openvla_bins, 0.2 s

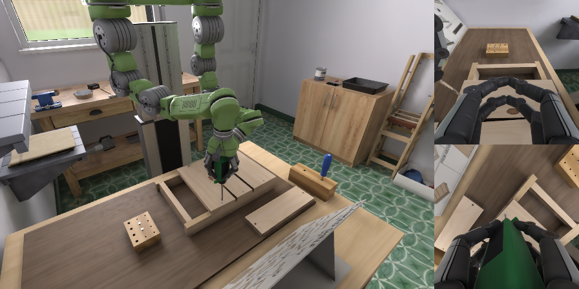R 17 99 768, -1 84 54, -97 -14 20, 18, tips 21 -16 144, 18 18 146, -18 16 145, -18 -17 145. L -31 79 894, -70 72 -6, -51 -44 74, 0, tips 18 7 142, 18 -3 143, -18 -5 142, -18 5 142. Base. Camera 700, -1 -86 -52

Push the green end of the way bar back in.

128 128 128 128 128 128 6 128 128 128 128 128 128 128 128 128 128 128 128 128 128 128 128 128 128 0 128 138 134 128 114 137 128 114 137 128 142 137 128 128 128
